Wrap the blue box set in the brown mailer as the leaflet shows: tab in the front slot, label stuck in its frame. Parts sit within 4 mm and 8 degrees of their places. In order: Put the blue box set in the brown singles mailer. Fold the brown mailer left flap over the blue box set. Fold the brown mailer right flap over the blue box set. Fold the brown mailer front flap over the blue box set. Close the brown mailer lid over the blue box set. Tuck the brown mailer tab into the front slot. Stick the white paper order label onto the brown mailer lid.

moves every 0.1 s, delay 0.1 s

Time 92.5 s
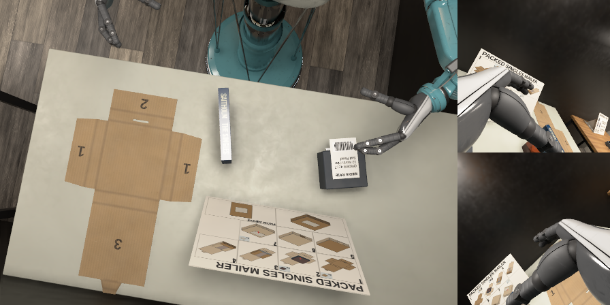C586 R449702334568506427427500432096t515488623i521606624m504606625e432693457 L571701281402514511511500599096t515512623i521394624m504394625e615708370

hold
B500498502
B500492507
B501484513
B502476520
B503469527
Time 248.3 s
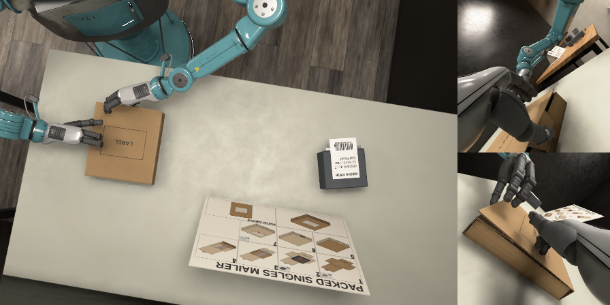C586 R399782279537593491590462480000t564595580i523572601m505576609e293750314 L421775303445581479576559528061t515492624i521415626m504416625e523727354

Rm500499499
Rm500499499
hold
hold
Lt498499500
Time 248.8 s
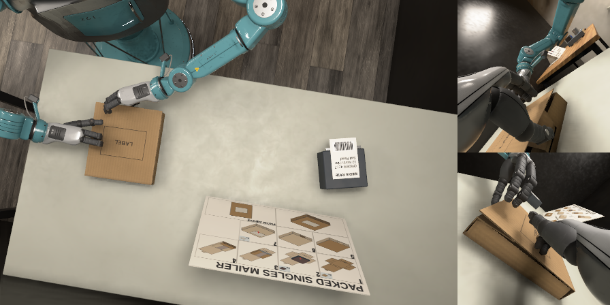C586 R399782279537593492590462480000t564595580i523572601m505575607e293750314 L421775303445581479576559528061t515491625i521415626m504416625e523727354

Rm499499499
L499501498
R500501500 L499503497
R500502502m500500501 L499505497
R501503504 L500506498
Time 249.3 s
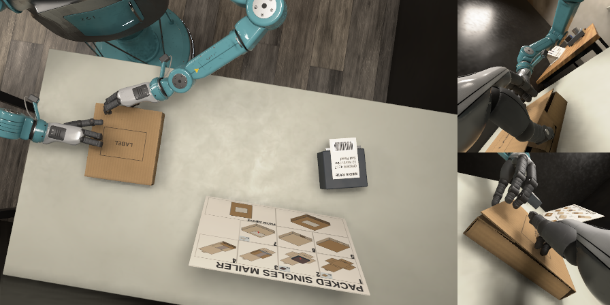C586 R399783279537593492590462480000t564595580i523572601m504574606e293750314 L421776302445581479576559528061t515491625i521415626m504416625e523727353

R501504505m500501501e499497500 L500506498
R501506505 L500506497501500499500
R500506503m501501501 L499504497501500498500
R500507503 L499502497501500497500
R501508503m501500501 L499502496501500497500
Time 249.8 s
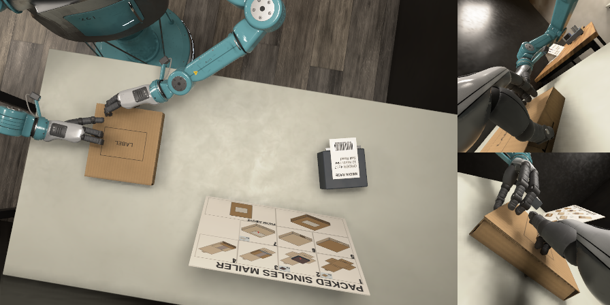C586 R399784281537592491590461480000t564595580i523572601m505576606e292750315 L421778302447583480577556529060t515491625i521415626m504416625e521727352

R501509503 L499502496501500497500
hold
Rm500499504 Lt496499499
hold
Rm500498505 Lt495499499
R500504502 L501498502t498494500i500504499m500505500
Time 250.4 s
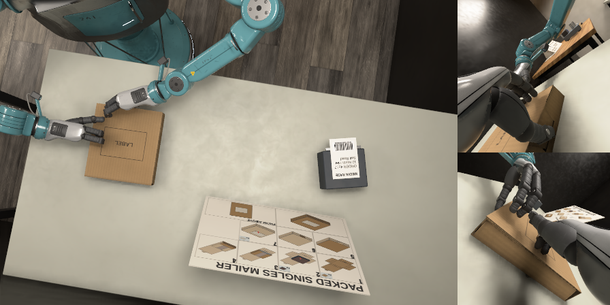C586 R399784281538592490590461480000t564595580i523572601m505576605e292750315 L420778301449584481579554530060t517491624i521415626m504416625e520724350

R500498502 L503494509t498489500i500510499m500511500
R499492501501501501500m501499504 L509484512t499487500i500512500m500512500
R498485499500503498500m501499503 L518471510t500489500i500512500m500512500
R496480496498506494500m500500499 L529469505499497501500t500491500i500511500m500511500
R494479494496509491500 L541479500498492501500t500491500i500505500m500505500
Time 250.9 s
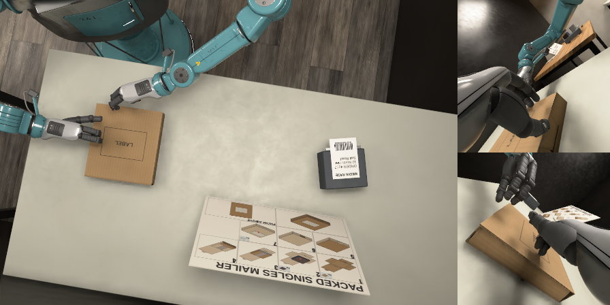C586 R399779281539591490588459477000t564595580i523572601m506574610e291749315 L426770305449584480578554530032t515477624i521430625m504430625e523718356

R493479493496511489500m499501498 L550491497497488502500t500498500i500504500m500504500
R492478492496511489500 L554497496496485502500t500497500i500503500
R493480493496510490500m500500499 L555499495496484502500i500502500
R494483494496508491500 L555500494497484502500t501491498i500506499m500503499
R496488496497506493500 L555501494497485501500t500499500i500501500m500501500
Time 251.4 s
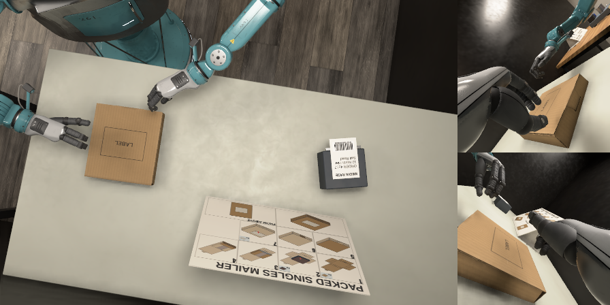C586 R395767276553581474573441465000t564595580i523572601m505575607e285745323 L456765302454580461565560546017t515469624i521437625m504437625e536719385

L554501494496485501500t500495499i500504499m500503499
L554500494496484502500t499503501i501498501m500499501
L554500494497484502500e501519534
L554500494497484502500t500503501e499520530
L554500494496484501500i500499500
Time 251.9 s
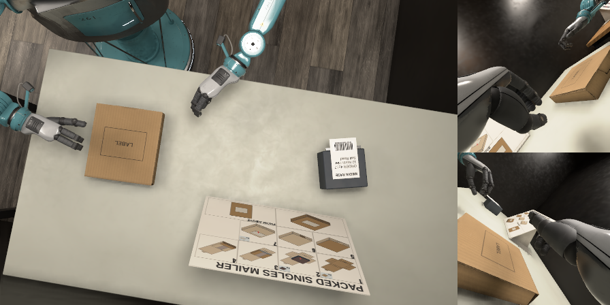C586 R395766276555579471570438464000t564595580i523572601m505575607e284745324 L483765299464576446550565557017t515469624i521437626m504437626e538726401

L554500494496484501500
L554500494496484502500
L554500494496484502500
L554500494496484502500
L554500493496484502500
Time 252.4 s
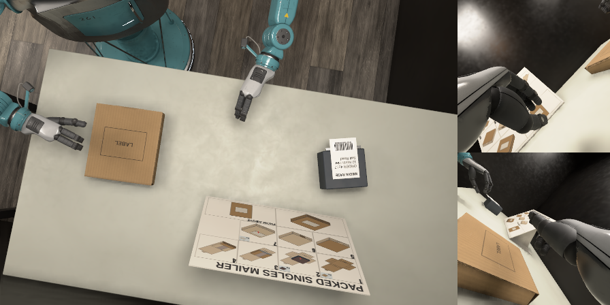C586 R395766276555579471570438464000t564595580i523572601m505575607e284745324 L512765296479570432530571564018t515470625i521437626m504437626e537732412

L554500493496483502500
L554499494496483501500
L554499494497484501500
L554499493496484502500
L554500493496484502500
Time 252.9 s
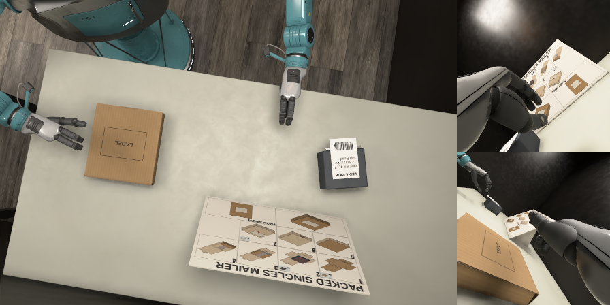C586 R395766276555579471570438464000t564595580i523572601m505575607e284745324 L544765292500564424506576564018t515470625i521437626m504437626e537733411

L554499493496483501500
L554499493496483501500
L551501491496485502500e502498481
L547504489497487502500e502497474
L536507485497490501500
